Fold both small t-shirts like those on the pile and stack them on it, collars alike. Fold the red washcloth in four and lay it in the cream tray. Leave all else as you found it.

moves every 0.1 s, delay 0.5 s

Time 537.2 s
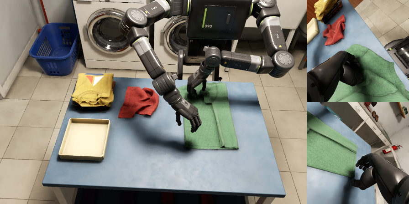C547 R543737437499599486595497470043t515518624i521576626m504576625r488577622l472578609e486662512 L565752504534594501594466503027t515474624i521432625m504432625r487432622l472430609e649703497

R506504495501500500500 L494485500500499506500t500504500
R507506493 L489482500500499509500
R507507492 L485482500499499511500
R507508491501500500500 L480486501499499512500
R507509492 L478493501499499512500
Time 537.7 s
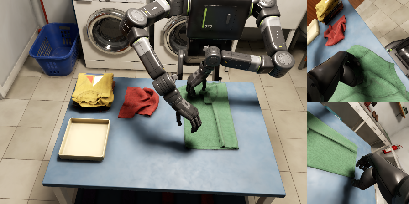C547 R543738437499599486595497470043t515518624i521576626m504576625r488577622l472578609e487663512 L564750505532595501595468503039t515480624i521426625m504426625r487425622l472423609e649703497

R506509493501500500500 L476498502500499511500e493508503
R505508494 L476499502500499510500e492506502
R504505495 L478499502499499508500e490507502
R504504496500500500500 L482500502499499507500e491508503
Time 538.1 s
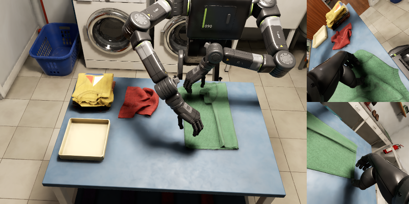C547 R545741434499599487595497470043t515518624i521576626m504576625r488577622l472578609e491666509 L559744504520598501598480504043t515483624i521424625m504424625r487423622l472422609e649703497

R503502498 L486500501499499505500
R502501499 L490500501500500504500
L495500501500500502500
R501500501
